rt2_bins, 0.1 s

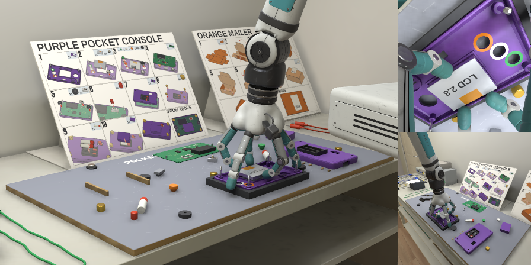R 416 188 32, 10 2 -100, 95 28 10, 52, tips 0 -35 136, 101 -33 138, 20 27 135, -20 27 135, -101 -33 138. Base. Camera -617 859 424, 86 -45 -25, -46 -89 2

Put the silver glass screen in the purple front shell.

0 128 128 127 128 128 128 177 128 128 128 128 128 128 128 128 128 128 128 128 128 128 128 128 128 128
